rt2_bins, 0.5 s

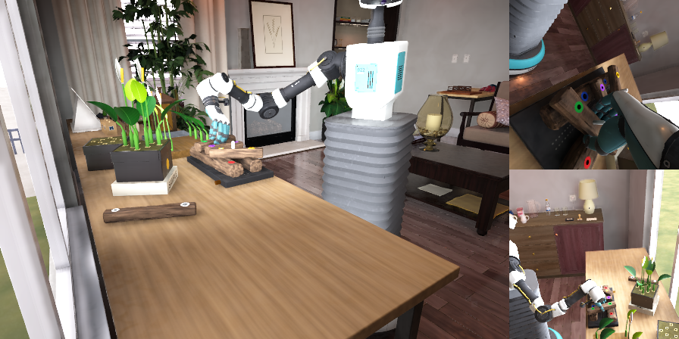R 511 -428 91, 32 -8 -94, 5 100 -7, 37, tips 14 20 124, 21 72 126, 4 72 126, -12 71 122, -27 68 109. Base. Camera 1354 461 383, -73 -60 -32, -63 78 -2

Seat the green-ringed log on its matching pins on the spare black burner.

0 128 128 128 128 128 128 197 128 128 128 128 128 128 128 128 128 128 128 128 128 128 128 128 128 128
